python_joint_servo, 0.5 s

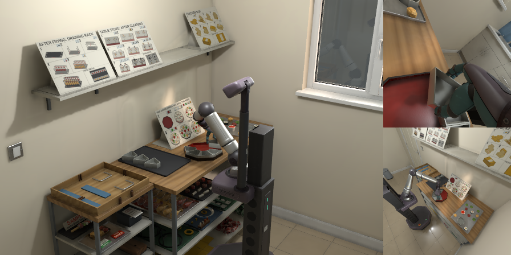R joints -3 39 -43 89 -11 69 107, 425 -306 81, 0 0 -100, -73 -68 0, 75, tips 15 2 124, 24 92 125, 7 93 125, -10 42 56, -22 42 51. Torso joints 608. Base. Camera -1193 2254 1406, 54 -76 -37, -82 -58 0
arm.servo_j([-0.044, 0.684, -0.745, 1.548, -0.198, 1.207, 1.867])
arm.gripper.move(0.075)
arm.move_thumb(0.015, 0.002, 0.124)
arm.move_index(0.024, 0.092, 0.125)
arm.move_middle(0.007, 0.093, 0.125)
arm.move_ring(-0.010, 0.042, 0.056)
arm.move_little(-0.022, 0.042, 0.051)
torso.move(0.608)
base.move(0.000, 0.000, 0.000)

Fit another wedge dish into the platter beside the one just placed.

arm.servo_j([-0.027, 0.745, -0.727, 1.553, -0.171, 1.178, 1.886])
arm.gripper.move(0.061)
arm.move_thumb(0.015, 0.025, 0.123)
arm.move_index(0.023, 0.080, 0.126)
arm.move_middle(0.007, 0.082, 0.125)
arm.move_little(-0.021, 0.041, 0.052)
